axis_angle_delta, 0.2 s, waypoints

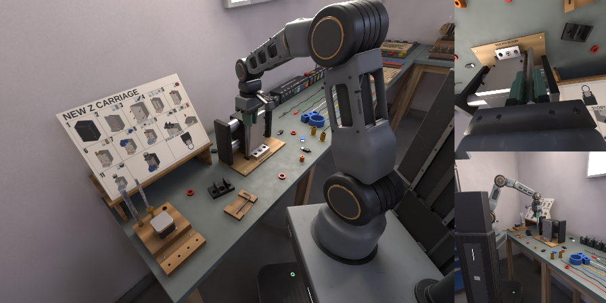R 245 -397 237, 1 0 -100, 75 66 1, 16. Base. Camera 337 301 637, 0 -80 -61, -100 6 -8

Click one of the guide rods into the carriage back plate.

position: -3.9 -4.1 -0.5; rotation: -0.55 0.84 0.00 0.3; gripper: 0.0
base: 0.0 0.0 0.0
